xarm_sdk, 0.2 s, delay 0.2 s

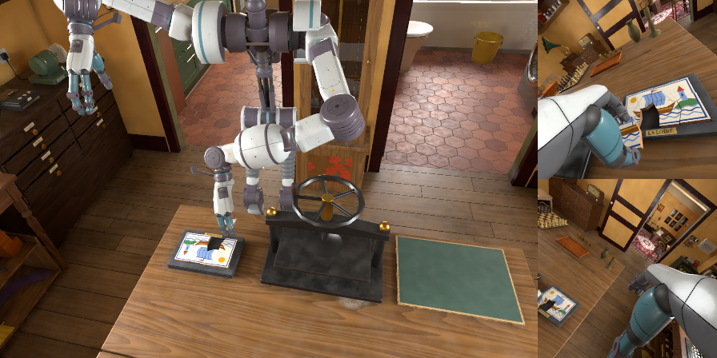R 561 -408 580, 0 0 -100, 100 0 0, 119, tips 21 -14 152, 30 130 154, 6 130 155. L 604 -77 81, 0 2 -100, -95 -30 -1, 56, tips 22 -19 153, 30 -95 154, 6 -95 154. Base. Camera 1468 242 1098, -73 -13 -67, -12 99 -6
right.set_servo_cartesian([560.6, -408.3, 580.4, -179.9, 0.0, 90.1])
right.set_gripper_position(850)
right.move_thumb(21.3, -13.6, 151.9)
right.move_index(30.0, 129.6, 153.6)
right.move_middle(5.7, 130.3, 154.5)
left.set_servo_cartesian([603.8, -77.1, 81.4, -179.6, 1.1, -72.7])
left.set_gripper_position(399)
left.move_thumb(21.9, -19.1, 153.2)
left.move_index(29.9, -95.2, 154.2)
left.move_middle(5.5, -95.4, 154.3)
base.move(0.0, 0.0, 0.0)

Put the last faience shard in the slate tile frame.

right.set_servo_cartesian([560.5, -408.3, 579.9, -179.9, -0.1, 90.1])
right.move_thumb(21.2, -13.5, 151.9)
left.set_servo_cartesian([654.6, -116.6, 64.0, -179.1, 0.1, -82.8])
left.set_gripper_position(292)
left.move_thumb(22.6, -30.0, 152.1)
left.move_index(29.9, -87.8, 153.3)
left.move_middle(5.5, -91.3, 153.4)
base.move(0.0, -0.1, 0.0)
